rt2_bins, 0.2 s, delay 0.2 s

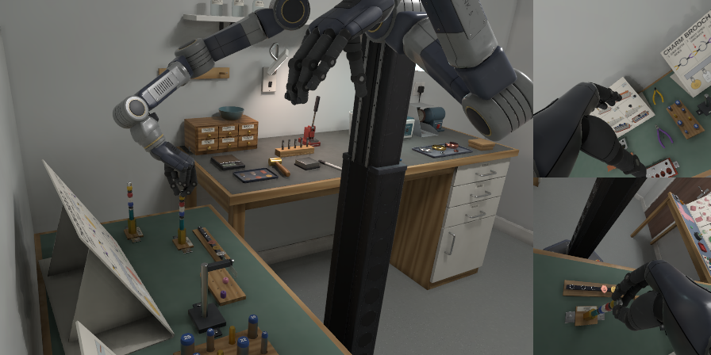R 443 -103 162, 0 -1 -100, -88 47 0, 3, tips 14 39 124, 24 57 125, 6 56 125, -10 40 61, -21 40 56. L 383 420 514, 0 0 -100, -100 0 0, 96, tips 15 12 123, 21 -106 124, 4 -106 125, -13 -107 122, -28 -104 102. Base. Camera 753 922 617, -45 -82 -36, -88 47 5

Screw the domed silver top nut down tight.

0 127 127 128 127 128 48 254 128 128 128 128 128 128 128 128 128 128 128 127 128 128 128 128 128 128 128 128 128 0 128 128 128 128 128 128 128 128 128 128 128 128 128 128 128 128 128 128
